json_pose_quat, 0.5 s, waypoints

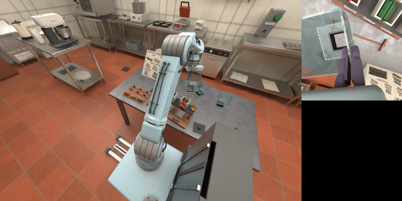R 56 -539 327, -14 21 -97, 85 53 -1, 2. Base. Camera -20 118 777, 34 -55 -76, -85 -52 0
{"arm": {"position": [0.056, -0.539, 0.327], "rotation": [0.113, -0.484, -0.866, -0.059], "gripper": 0.002}, "base": [0.000, 0.000, 0.000]}

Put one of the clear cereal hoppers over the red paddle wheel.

{"arm": {"position": [0.057, -0.479, 0.350], "rotation": [0.168, -0.683, -0.693, -0.156], "gripper": 0.000}}
